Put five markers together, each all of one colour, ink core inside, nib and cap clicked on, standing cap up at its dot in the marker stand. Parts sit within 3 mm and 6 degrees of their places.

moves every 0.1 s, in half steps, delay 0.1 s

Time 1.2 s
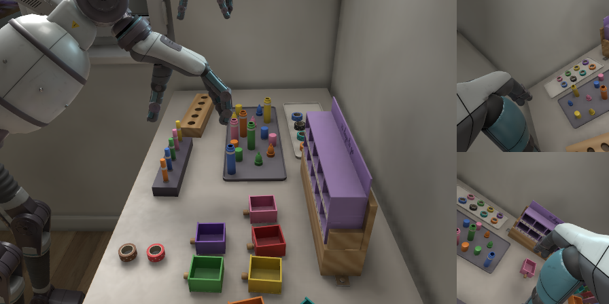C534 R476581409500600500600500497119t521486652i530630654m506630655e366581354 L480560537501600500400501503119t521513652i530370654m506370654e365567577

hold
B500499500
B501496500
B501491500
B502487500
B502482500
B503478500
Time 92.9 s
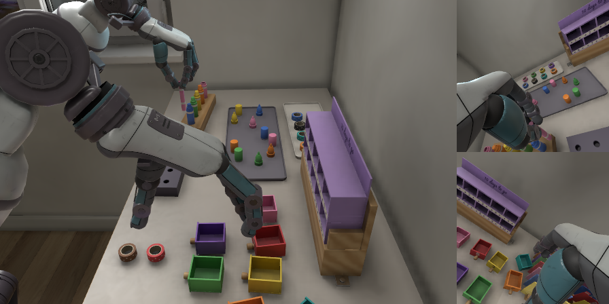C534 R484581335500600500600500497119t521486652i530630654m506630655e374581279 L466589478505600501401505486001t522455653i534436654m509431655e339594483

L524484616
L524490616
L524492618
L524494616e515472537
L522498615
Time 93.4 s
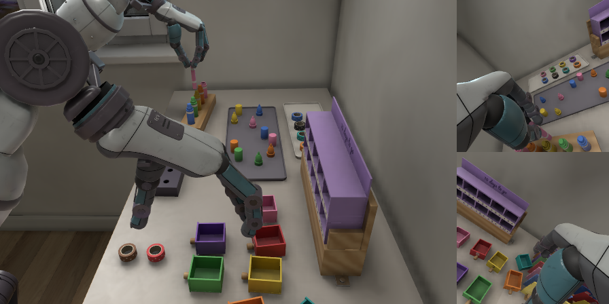C534 R484581335500600500600500497119t521486652i530630654m506630655e374581279 L471585507505600501401505486001t522455653i534436654m509431655e342586496

L522502609
L520504604
L516508584
L512508559
L507506534
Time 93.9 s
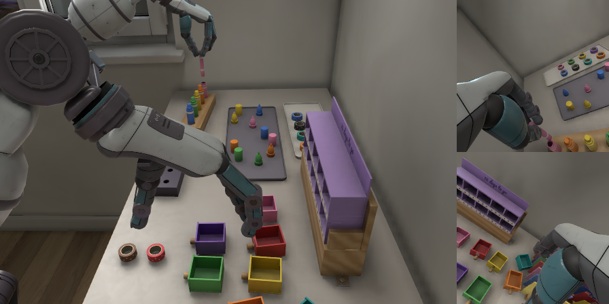C534 R484581335500600500600500497119t521486652i530630654m506630655e374581279 L476587532505600500401505486001t522455653i534436654m509431655e346579504

Li500500501
hold
hold
hold
L496512494
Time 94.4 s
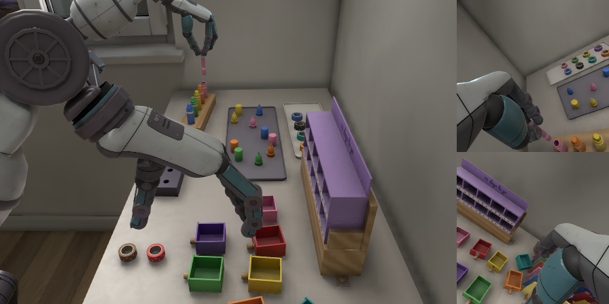C534 R484581335500600500600500497119t521486652i530630654m506630655e374581279 L477587535505600501401505485001t522455653i534436655m509431655e347578506

L491522489
L491528489
L497522497
L500518500
L500516500
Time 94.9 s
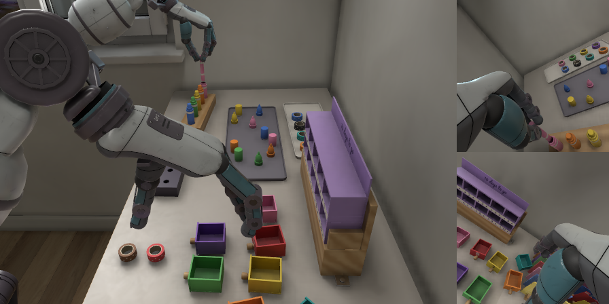C534 R484581335500600500600500497119t521486652i530630654m506630655e374581279 L476592533505600501401506485001t522455653i534436655m509431655e345580504

L500514500
L500514500
L500510500
hold
hold
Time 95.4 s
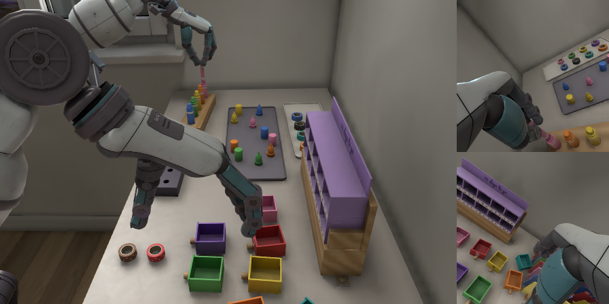C534 R484581335500600500600500497119t521486652i530630654m506630655e374581279 L476595533505600501401505485001t522455653i534436655m509431655e344580503

hold
L500512500
L500528500498498499500
L497546501
L497554501499500497500
L497554501
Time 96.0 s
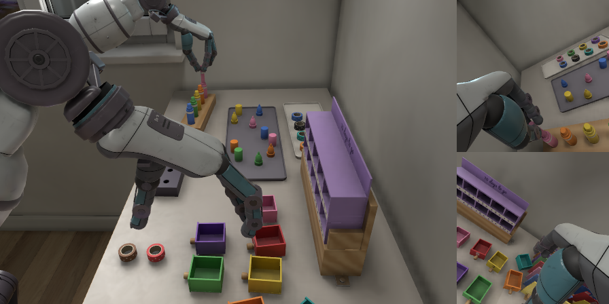C534 R484581335500600500600500497119t521486652i530630654m506630655e374581279 L475601533506600500401505484001t522455653i534436655m509431655e343582502

L500550500e494516481
L500536500
L501522498t500497499m500502499
L500510500t500499500m500501500
L500506500t500501500m500499500
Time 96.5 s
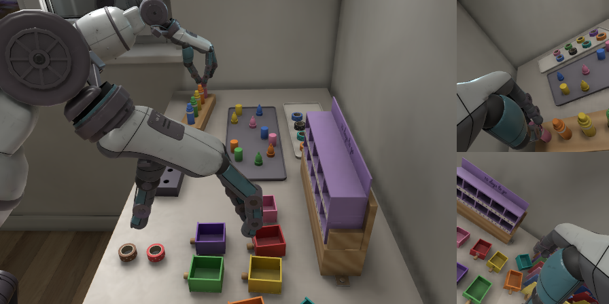C534 R484581335500600500600500497119t521486652i530630654m506630655e374581279 L475610533506600500401506485001t522455653i534436655m509431654e341585498

Li500499500
Lt500501500i500498500m500498500
Lt500501500
Lt500503500i500496500m500496501
Lt500505500i500493500m500493501
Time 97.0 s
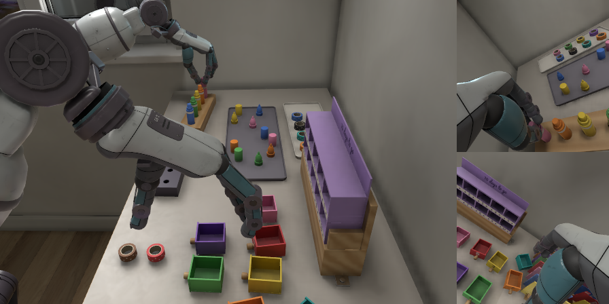C534 R484581335500600500600500497119t521486652i530630654m506630655e374581279 L475611533507600500401507485004t522457653i534434655m509430654e341585498

Lt499503500i500492500m500492501
Lt499501500m500495501
Lt499499500m500501500
L504488495t500502500i500495500m500499500
L508474490500498500500t500506500i500492500m500495500
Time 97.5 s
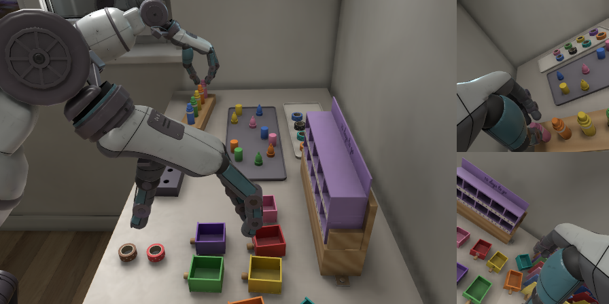C534 R484581335500600500600500497119t521486652i530630654m506630655e374581279 L475611533506600500401506485015t521460653i534425655m509424655e341585498

L526468467t500509500i500490500m500491500
L543474441499498502500
L559492419501498503500t500504500i500497500
L565504414
L564520412500496500500
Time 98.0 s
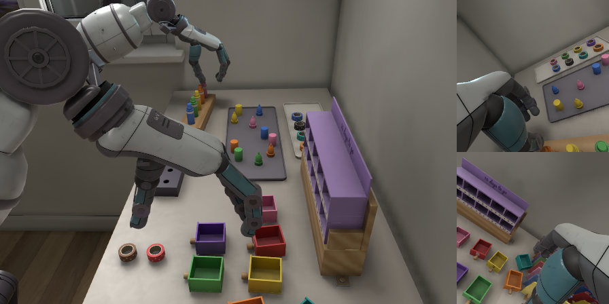C534 R484581335500600500600500497119t521486652i530630654m506630655e374581279 L485606521506600500402506483033t521469653i534415655m509415655e348585495

L560526415500496500500
L555530424
L548528434502498501500
L536522451
L524520468
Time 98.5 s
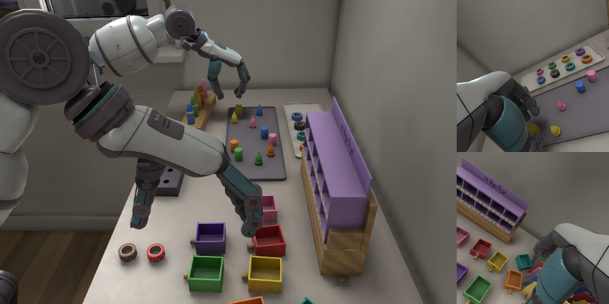C534 R484581335500600500600500497119t521486652i530630654m506630655e374581279 L499612502505600501402505481034t521469653i534415655m509415655e360587484

L511510485
hold
hold
hold
L500500500
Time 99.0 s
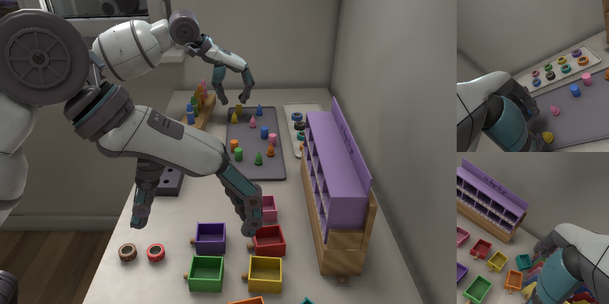C534 R484581335500600500600500497119t521486652i530630654m506630655e374581279 L501614499505600501402505481034t521469653i534415655m509415655e362588481

L500506500t500496500i500503500m500503500
L500520500t500494500i500505500m500505500
L498538499i500505500m500505500
L498552499i500501500m500501500
L500556500t501500500i500501500m500501500
L500552500t500499500i500501500m500502500
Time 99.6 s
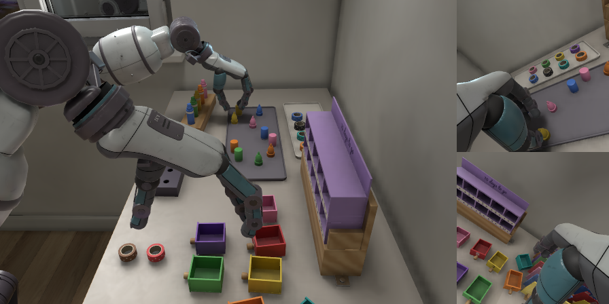C534 R484581335500600500600500497119t521486652i530630654m506630655e374581279 L501621499505600501402505481023t521463653i534420655m509420655e361589480

L500542500t500495499i499503499m500504499
L500528500t500498500i500502500m500502500
L500514500t500496500i500504500m500504500
Lt500497500m500504500
Lt500496500i500505500m500505500
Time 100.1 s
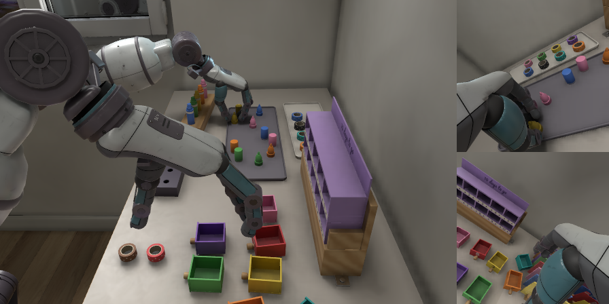C534 R484581335500600500600500497119t521486652i530630654m506630655e374581279 L501629499505600501402505481017t521461653i534423655m509423655e360590478

Lt500495500i500505500m500505500
Li500505500m500505500
Lt500499500i500505500m500501500
Lt500497499i500501499m500502499
Lt500493498i499501499m500503498
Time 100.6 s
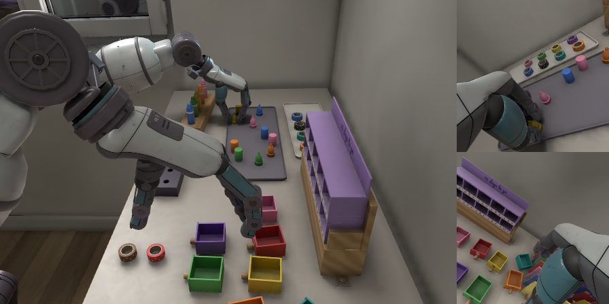C534 R484581335500600500600500497119t521486652i530630654m506630655e374581279 L501629499505600501402505481009t522458654i534429655m509428655e360590478

L495490503t501490497i499502499m499504498
L488472504i499503499
L467446516t501492498e476502515
L444430530t500493498i499504498m500505498
L425424542
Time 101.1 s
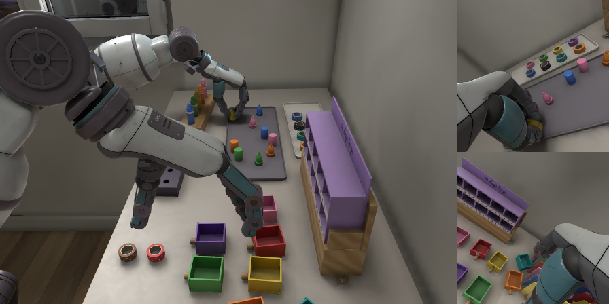C534 R485581335500600500600500497119t521486652i530630654m506630655e374581279 L498624500505600501402505481007t522456653i534428655m509428655e358590480

L417426546500502500500
L420434543
L428442539499502502500
L444456530
L463468521
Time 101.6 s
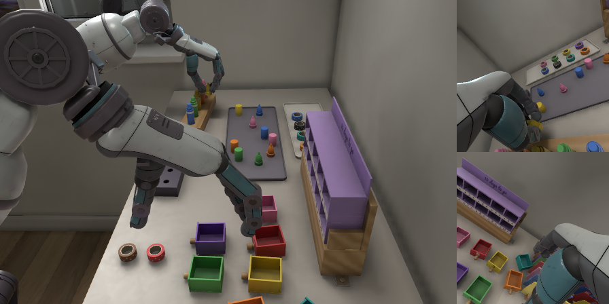C534 R484581335500600500600500497119t521486652i530630654m506630655e374581279 L479607510506600501402506482008t521456653i533428654m509428655e343590490

L482484511
hold
L497500501
hold
hold
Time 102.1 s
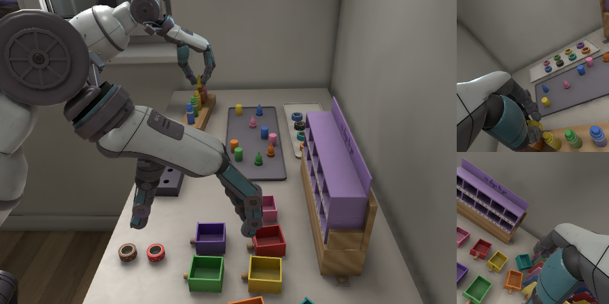C534 R484581335500600500600500497119t521486652i530630654m506630655e374581279 L474603513505600501402505482008t521456653i533428654m509428655e340589493

L490506492502500501500
L482512485506500500500
L484518486506500500500
L494518494506500500500
L500518500
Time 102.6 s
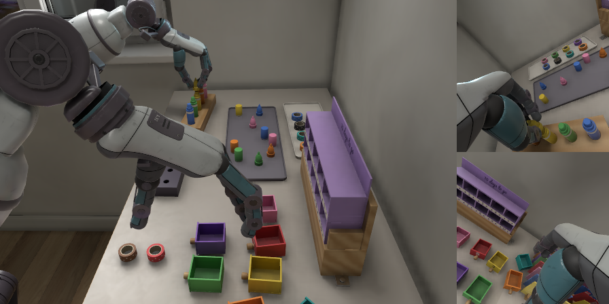C534 R484581335500600500600500497119t521486652i530630654m506630655e374581279 L471605511505600504402506482008t521456653i533428654m509428655e336590492

L500522500
L500520500
L498520499
L500512500
hold
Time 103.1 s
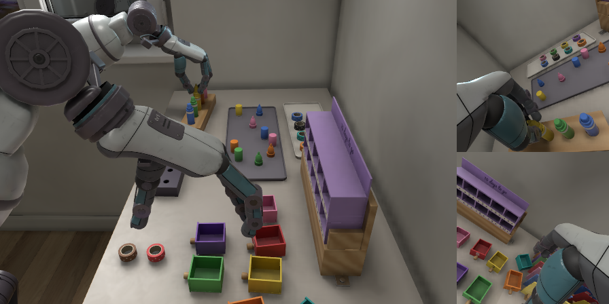C534 R484581335500600500600500497119t521486652i530630654m506630655e374581279 L471610511505600505402506482007t521456653i533428654m509428655e335591491

hold
hold
L500508500t501488496i499506498m500508496
L500512500t501481494i499509498m499511495
L498520499t501480493i498509497
L498526499m499511495
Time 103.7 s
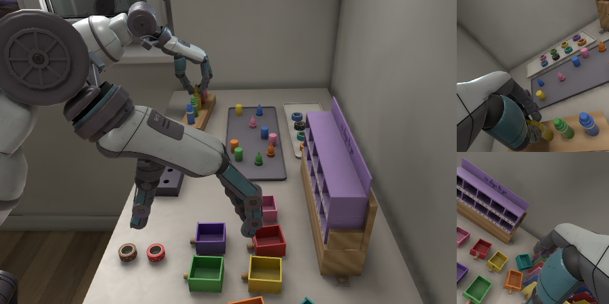C534 R484581335500600500600500497119t521486652i530630654m506630655e374581279 L471610511505600506402506482006t521456653i534429654m509428654e335591490

L498530499i498508497
L498532499t502480493m500510496
hold
L500528500t502485495i499506498m500508497
L500516500t500495498i499502499m500503499
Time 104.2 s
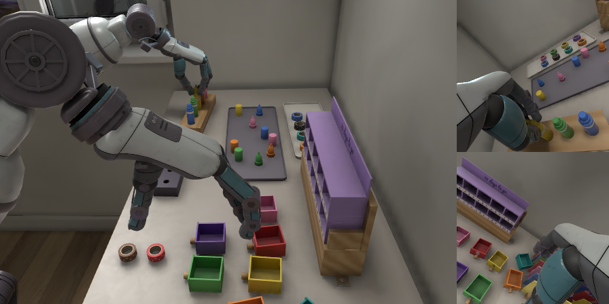C534 R484581334500600500600500497119t521486652i530630654m506630655e374581279 L471611511507600507402508482006t521455653i534430654m508428654e334591490

L500502500t500501500i499500500m500500501
L501500503i500499500m500499500
Lt500501500
L500500500i500499500m500498500
Lt500503500i500497500m500497500
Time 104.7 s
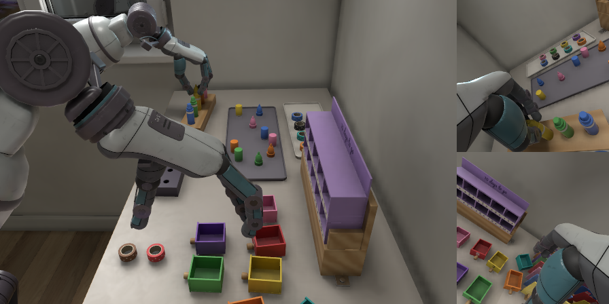C534 R484581335500600500600500497119t521486652i530630654m506630655e374581279 L471611511505600506402506482009t521457653i534428654m508427654e335591491

Lt500505500i500495500m500495500
Lt500504500i500495500
hold
Lt500501500i500498500
L504492493t500505501i500495501m500496501
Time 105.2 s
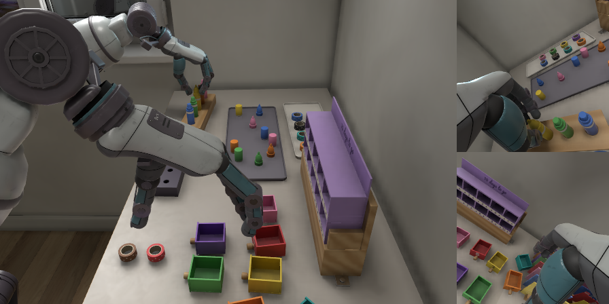C534 R484581335500600500600500497119t521486652i530630654m506630655e374581279 L471611511505600505402506482019t521462653i534423654m508422654e335591490

L513480485t500507501i500493501m501493501
L534478463
L552488439i500497500e556506466
L567500421497498501500m500499500
L572506417
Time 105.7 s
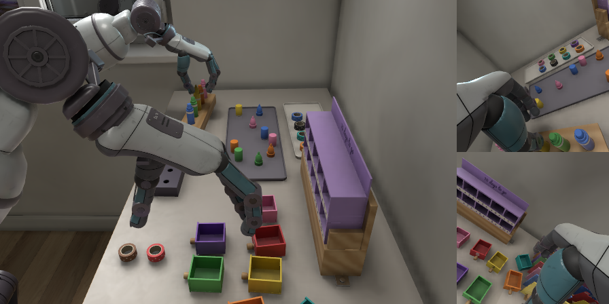C534 R484581335500600500600500497119t521486652i530630654m506630655e374581279 L477607505505600505402506482033t521468654i534416655m509415655e341591488

L573514415498498499500
L572518417
L570520416
L572518417498500499500
L570520416498498499500
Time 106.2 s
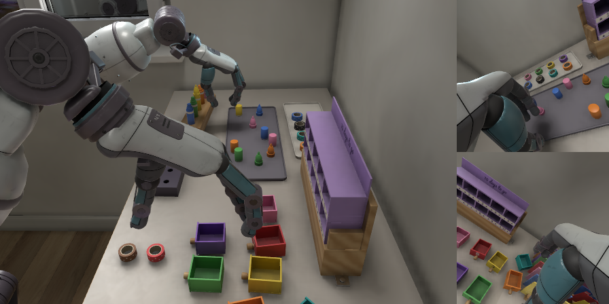C534 R484581335500600500600500497119t521486652i530630654m506630655e374581279 L495610484505600504402505481033t521469654i534415655m509415655e358592475

L572518419
L570518416498498499500
L572514417
L569508422
L560504429499500497500
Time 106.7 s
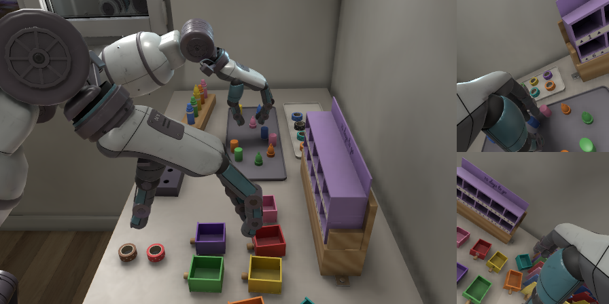C534 R484581335500600500600500497119t521486652i530630654m506630655e374581279 L514614463504600502402504479033t521469654i534415655m509415655e375589461

L546500446499498497500
L531498464e526488486
L517496482e513490504
L506498496
hold
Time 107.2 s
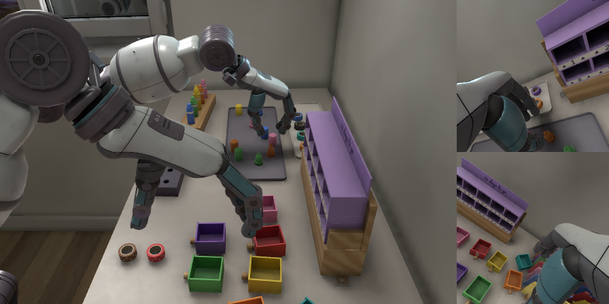C534 R484581334500600500600500497119t521486652i530630654m506630655e374581279 L524614451505600502403505478033t521469654i534415655m509415655e384585454

hold
hold
L499514497t500496500i500503500m500503500
L499532497t500494500i500506500m500505500
L497554497m500505500
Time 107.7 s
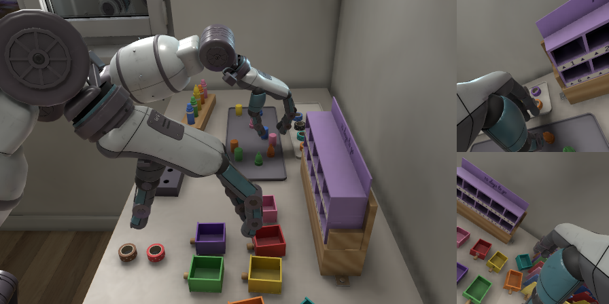C534 R484581335500600500600500497119t521486652i530630654m506630655e374581279 L525614451505600501403505478032t521468654i534416655m509415655e384585454

L498558499t500497499i500502499m500501499
L500556500t501493498i500503499m500503499
L500546500t500498500i500502500m500502500
L500532500t500498501i500503501m500504501
L500518500t500498501i500504501m500504501
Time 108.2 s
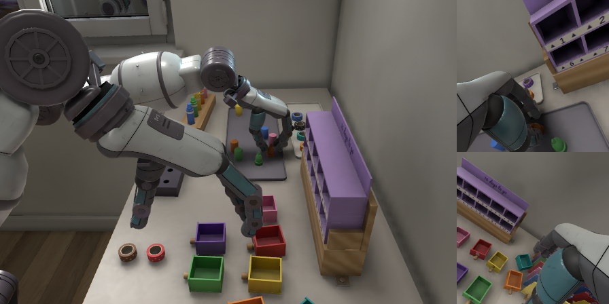C534 R484581335500600500600500497119t521486652i530630654m506630655e374581279 L524627450505600501403505478017t522459652i534422654m509421654e382587453

L500508500t500496500i500505500m500505500
Lt500495500i500507500m500506500
Lt500499500i500507500m500501500
Li500507499
Lt500496499i499502499m500503499
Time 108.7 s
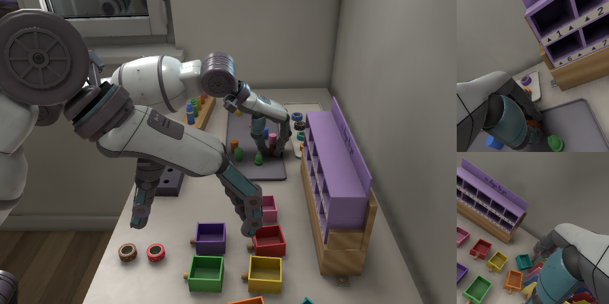C534 R484581335500600500600500497119t521486652i530630654m506630655e374581279 L524630450505600501403505478010t522458654i534430656m509426655e382587453

Lt500492498i499501499m500505498
Lt501491497i499502499
L499492504t501492498
L495476509m499505498
L485456527t501492498i499504499
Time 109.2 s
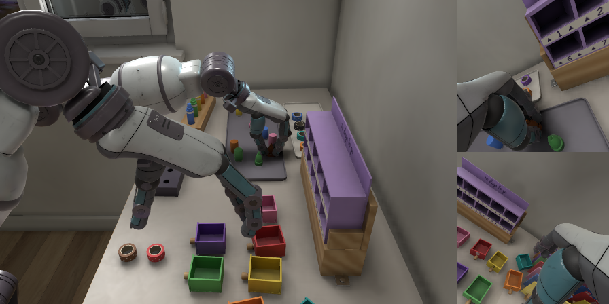C534 R484581335500600500600500497119t521486652i530630654m506630655e374581279 L524629450505600501403505478008t522456653i534431655m509426655e381587453

L468444550t501491498m499506498
L454442573
L447448583
L445454589
L442460590
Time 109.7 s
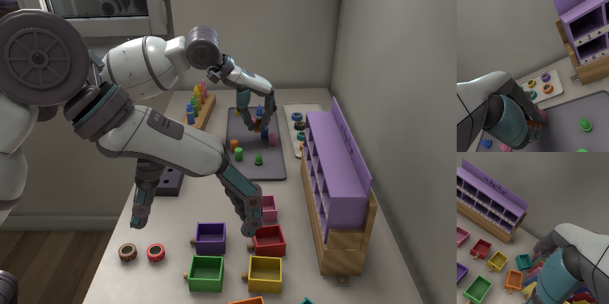C534 R484581335500600500600500497119t521486652i530630654m506630655e374581279 L514616465506600502403506478007t522456654i534431655m508427655e375589462

L442464592
L442468592
L441470594
L441472594
L441476594
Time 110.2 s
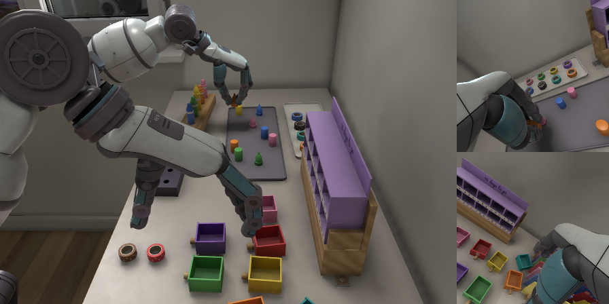C534 R484581335500600500600500497119t521486652i530630654m506630655e374581279 L499607488506600502403506478007t522456654i534431655m508427655e363589477

L441478594
L439482593
L438484595
L442490590
L448496584
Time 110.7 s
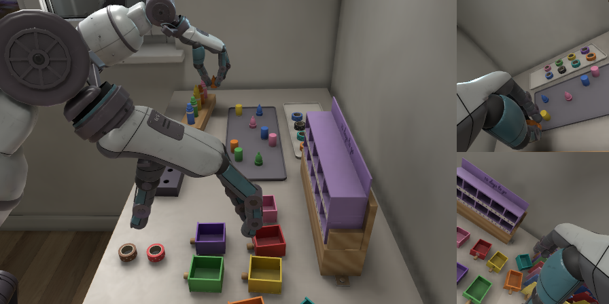C534 R484581335500600500600500497119t521486652i530630654m506630655e374581279 L484603511505600502403506478007t522456654i534431655m508427655e350587491

L459502566
L469506549499500502500
L483504526
hold
L499500502
